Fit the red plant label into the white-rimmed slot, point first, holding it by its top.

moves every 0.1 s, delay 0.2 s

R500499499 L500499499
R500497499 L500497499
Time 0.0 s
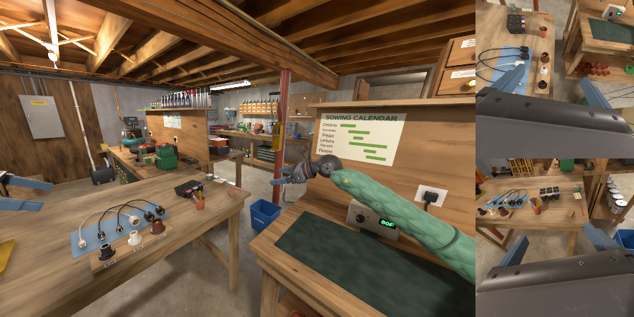C515 R542569416424540551551489585110e667601311 L373552343562554556565505424110e313612228

R501492499e496497504 L501493498e501494503
R501486499e497490503 L501486498e501488503
R501479498e497483503 L501480498e501482503
R501476498e496482504 L500476498e500479504
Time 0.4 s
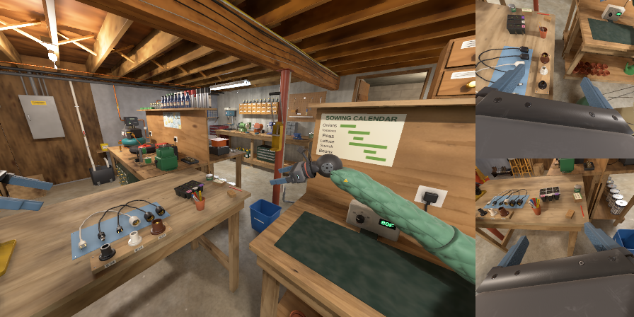C515 R542568416424540551551489585110e667601311 L373552343562554556565505424110e314612228

R501471499e495480506 L500471499e499475506
R500473499e495481506 L500473499e500476505
R500475499e496481505 L501475499e500477504
R500477499e496482504 L501477499e500479504
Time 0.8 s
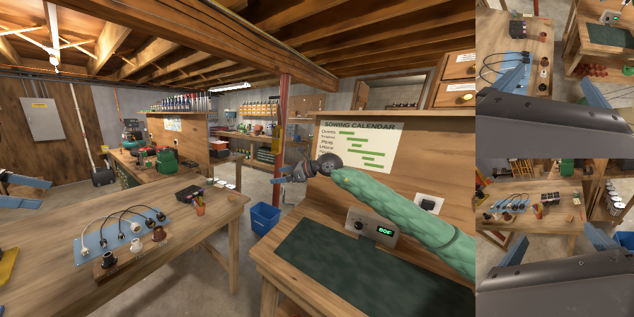C515 R542567416424540551551489585110e667601311 L373550343562554556565505424110e313611229

R501479499e496483504 L500479498e501481504
R501479498e496484504 L500479498e501481503
R501477498e496483504 L500477499e501479504
R501477499e496482504 L501477499e501479504
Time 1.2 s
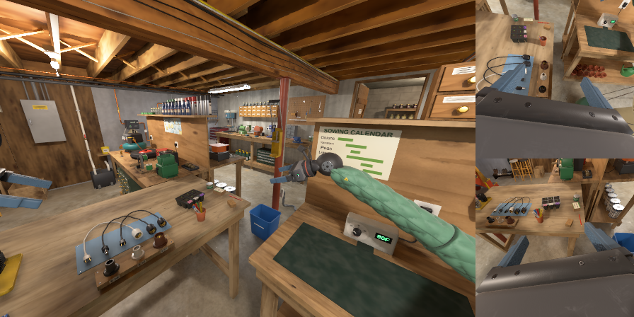C515 R542567416424540551551489585110e667601311 L373550343562554556565505424110e313611228

R501478499e496481504 L501478499e501479503
R500478499e496482504 L500478498e501479503
R500476498e496481504 L500476498e501479504
R501475499e496481504 L500475498e501478505
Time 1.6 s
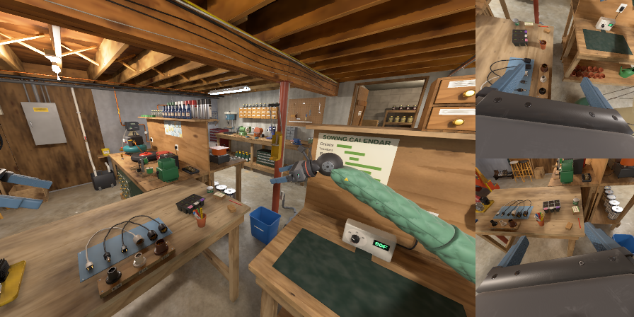C515 R542567416424540551551489585110e667601311 L373551343562554556565505424110e313611228

R501476499e496480504 L501476499e501478504
R501480499e497482503 L501480499e501480502
R501485498e497486502 L501486499e502485501
R500492498e496494503 L500492498
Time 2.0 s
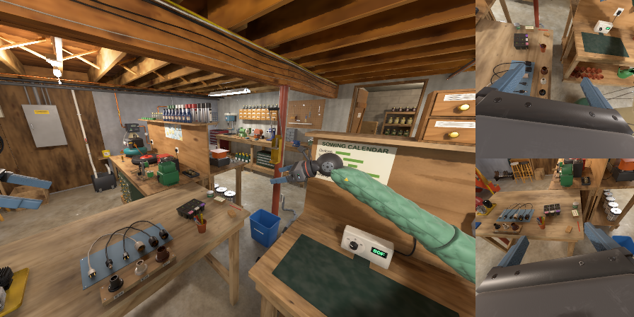C515 R542568416424540551551489585110e667601311 L373551343562554556565505424110e313611228

hold
hold
hold
hold
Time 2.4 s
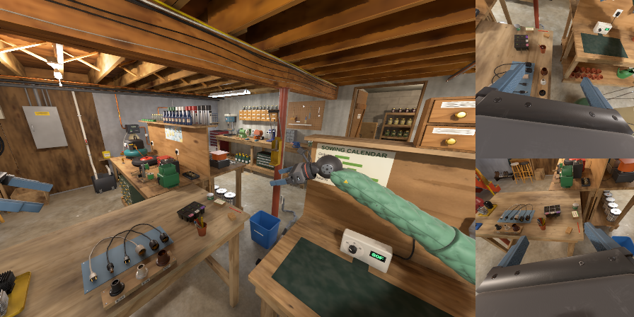C515 R542569416424541551551489585110e667602311 L373552343562554556565505424110e314612227

L502499500500500500492
L508505509497500500500
L515512520493500500484
L521518531491500500500
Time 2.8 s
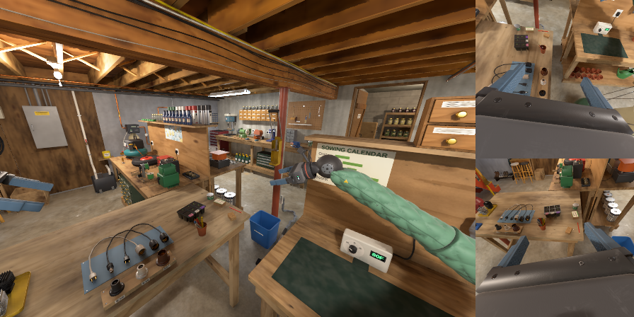C515 R542569416424540551551489585110e667602311 L374553345562555555565503424106e314612229

R501499500 L524522537490500499492e510504547
L526524539489500499500e514508552
L527524539489499499492e517508552
L527524538490499499500
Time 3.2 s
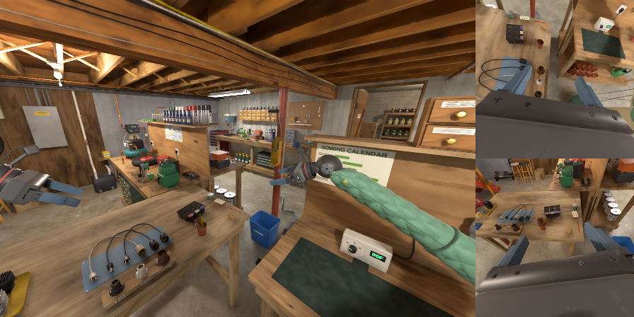C515 R542569416424541551551489585110e667602310 L384563359563562546564491424086e317611245

L526525537490498499492
L525526537490498499500
L525526538491498498491
L524528538492497498500
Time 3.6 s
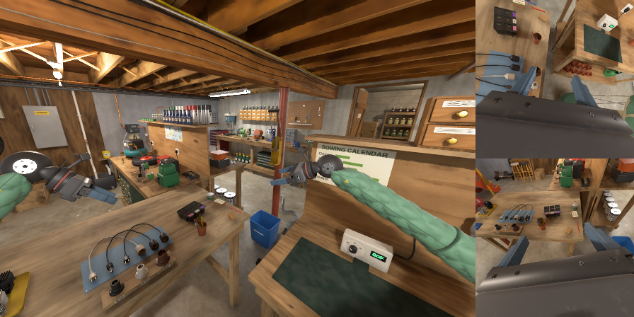C515 R542569415424540551551489585110e668601310 L395574376563568537565478428070e324614263

L524529538492496498492
L523528537492496499500
L523528536493496499492
L524530536493495498500e529512534
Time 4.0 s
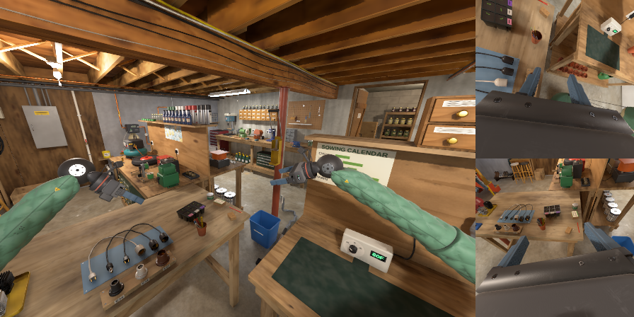C516 R542569415424540551551489585110e667601309 L405587393564571531568468434053e333618277

L523530536493494498492e530513532
L522531537494494499500
L522532537494494499492
L521532535495493499500
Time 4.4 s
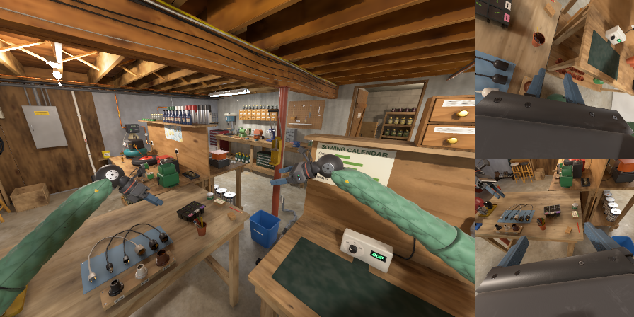C516 R542569415424540551551489585110e667601309 L416600409563573527571460443037e344622290

L521533535495493499492
R499498498 L520534535496492500500
L520535535496492500492
L519535535496491500500
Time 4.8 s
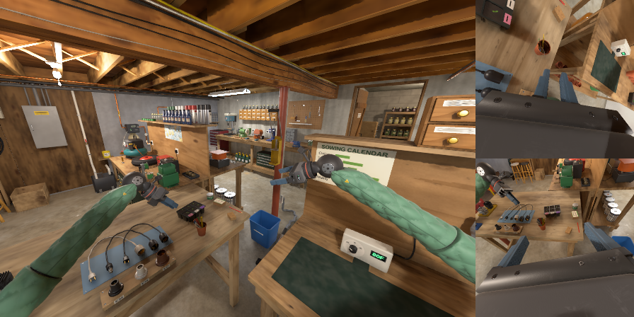C516 R542569415424540551551489585110e667601309 L425615424561574527576454454021e354625299

L518534534497491501496
L517534531497491502500e532507521
L516532528498491502500
L512525521499493501500
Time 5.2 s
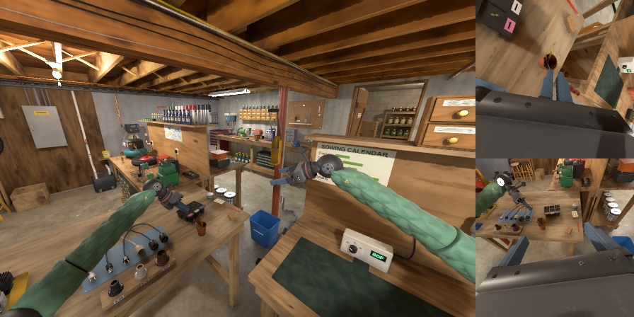C516 R542569415424540551551489585110e667601309 L434630439557577530581453466008e365627307

L507517515499494501500
L502509508
L501504503500498501500
L500501500
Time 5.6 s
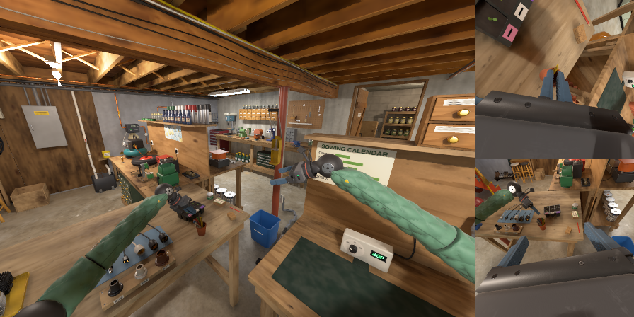C516 R542569414424540551551489585110e667601309 L437639446553578532585454474008e371628311

hold
hold
hold
hold
hold
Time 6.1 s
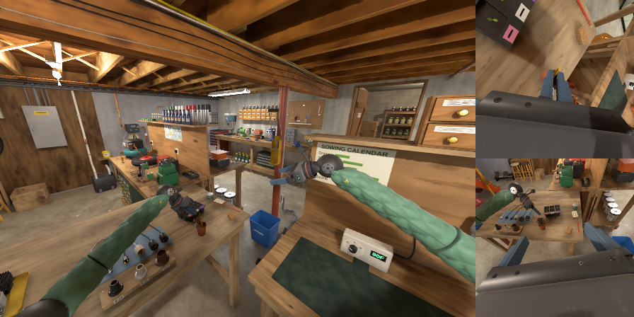C516 R542569415424540551551489585110e667601309 L438639447552579533585454474008e372628311

hold
L498497497
L498496497
hold
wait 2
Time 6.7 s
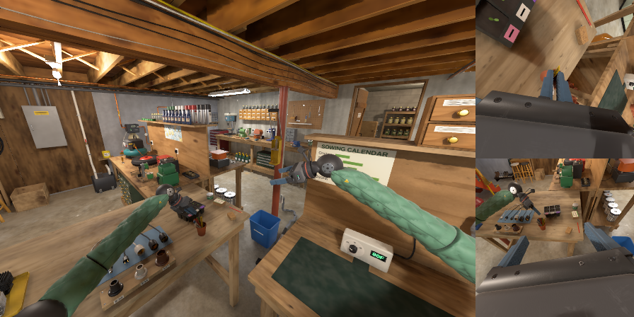C516 R542568415424540551551489585110e667601309 L437639446552579533585454474008e371628311

L501504499
L503509498
L504510497
L503507497
L502505497
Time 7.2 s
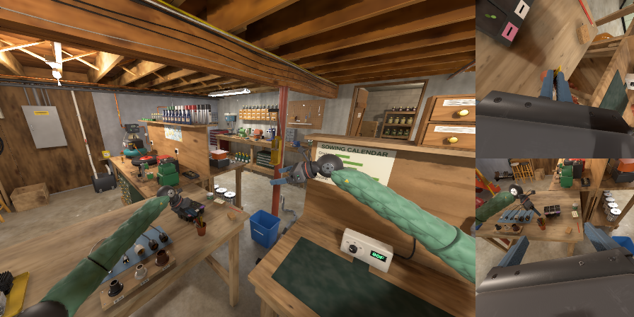C516 R542569415424540551551489585110e667601309 L439642446552579533585454474008e372630310

L501503497
L501502497
hold
hold
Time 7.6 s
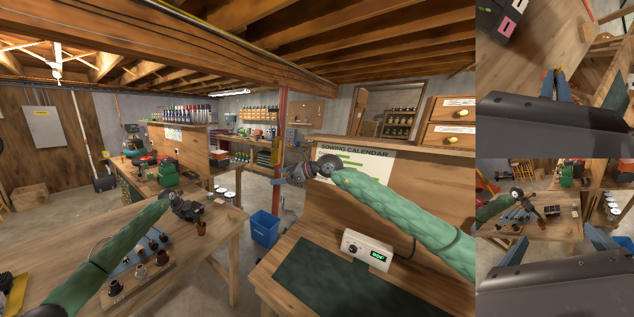C516 R542568415424540551551489585110e667601309 L440645445552579533585454474008e372631310

L499499499500501499492
hold
L499498498500500500500
hold
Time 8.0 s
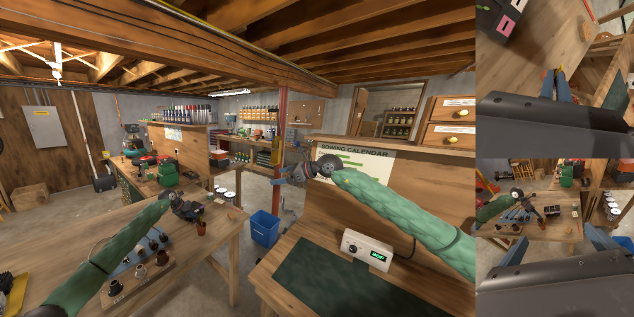C516 R542568415424540551551489585110e667601309 L440645445553578532584453474001e372631310

L499497499
L497493500
L494485502
L490473504501500503500
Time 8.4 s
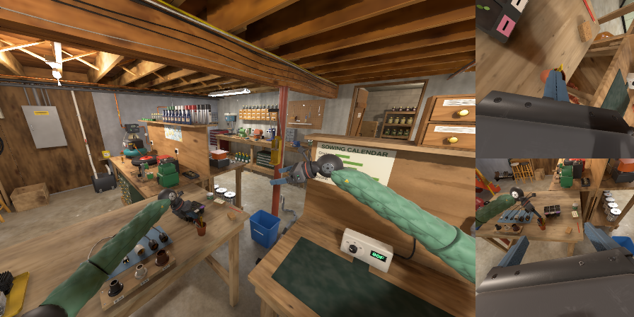C516 R542568415424540551551489585110e667601309 L439644445553578532585454474000e372631310

L489462505503501506500
L492456504505501511500
L495454503505501515500e502469519
L498462502505501515500
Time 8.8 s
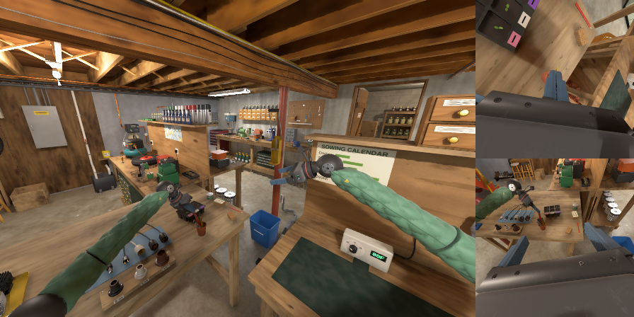C516 R542568414424540551551489585110e667601309 L436630448546581535588463471000e369622313

L500471501504501512500
L499486500502500507500
L498493500501500502500
hold
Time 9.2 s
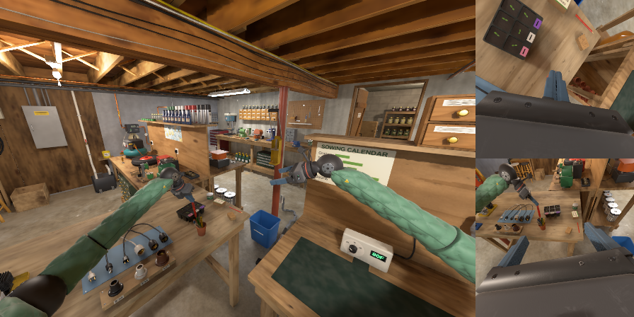C516 R542569415424540551551489585110e666601309 L435619449532586539593480469000e368613318

hold
hold
hold
L501499498
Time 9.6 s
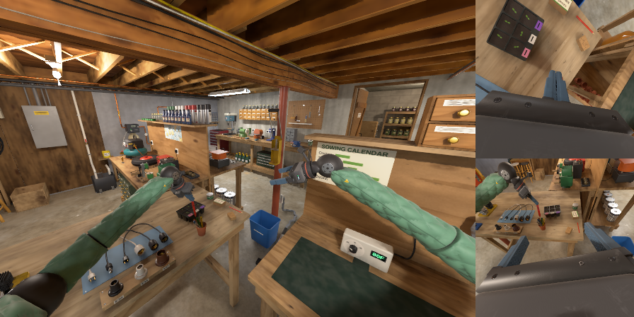C516 R542569414424540551551489585110e667601309 L435619449532586539593480469000e369613318

L501499498
hold
hold
L497497514502503502500
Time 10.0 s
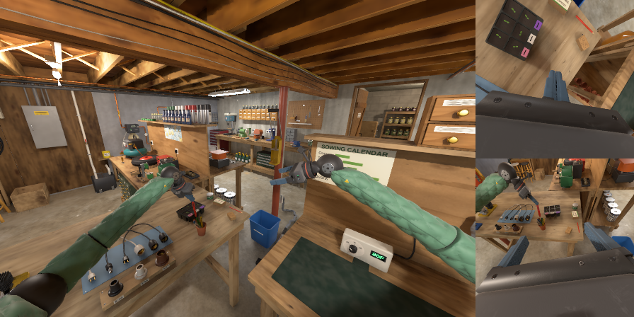C516 R542569414424540551551489585110e667601309 L436619449532586539593480469000e369613318

L495497530505507504500
L494501542507509506500
L491508549507509507500
L491512548507509506500
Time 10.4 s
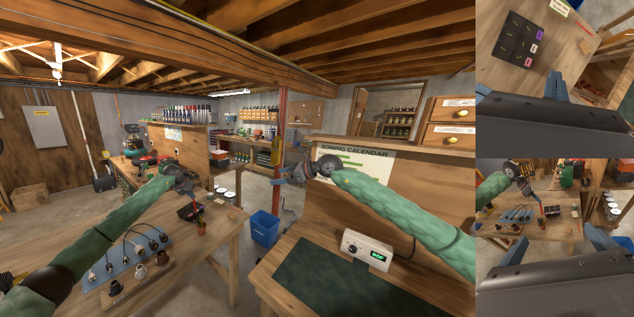C516 R542569415424540551551489585110e667601309 L434619460531585542591486460000e374608323

L491516541506508505500
L493517527505506504500
L496515516505504504500
L498511507
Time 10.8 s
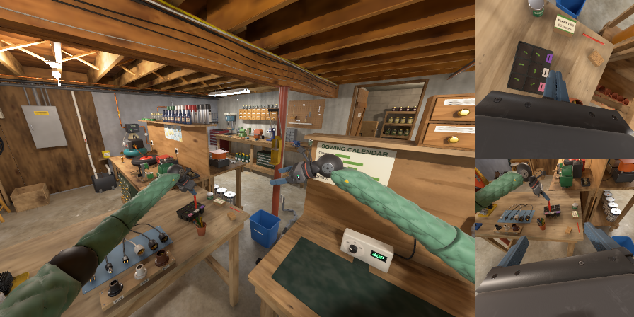C516 R542569414424540551551489585110e666601308 L431626477530584544586496449000e384602330

L499506501502501501500
L499501499
hold
hold
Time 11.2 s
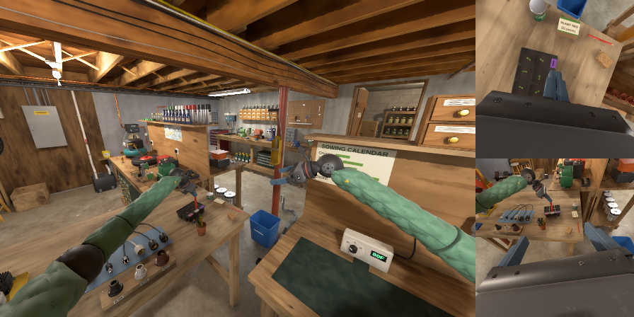C516 R542568414424540551551489585110e667601309 L431630480529584546585500447000e386603331

hold
hold
L499498498
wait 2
L498498498
hold
